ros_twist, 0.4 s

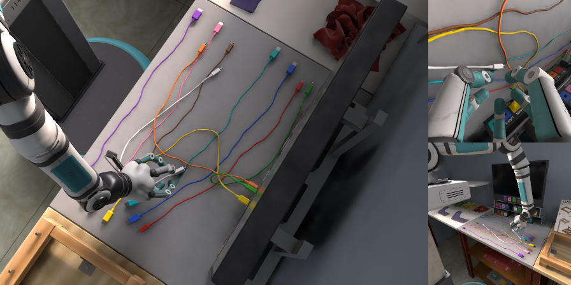R 544 -159 77, 33 52 -79, 84 22 49, 37, tips 0 -26 146, 25 -8 146, 16 21 146, -16 21 146, -25 -8 146. Base. Camera 748 -245 1274, -11 19 -98, 85 53 1

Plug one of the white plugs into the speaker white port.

twist: {linear: {x: 0.004, y: 0.008, z: -0.013}, angular: {x: 0.01, y: 0.00, z: 0.03}}
gripper: {position: 0.037}
thumb: {thumb_x: 0.000, thumb_y: 0.000, thumb_z: 0.000}
index: {index_x: 0.000, index_y: 0.000, index_z: 0.000}
middle: {middle_x: 0.000, middle_y: 0.000, middle_z: 0.000}
ring: {ring_x: 0.000, ring_y: 0.000, ring_z: 0.000}
little: {little_x: 0.000, little_y: 0.000, little_z: 0.000}
cmd_vel: {linear: {x: 0.000, y: 0.000}, angular: {z: 0.000}}
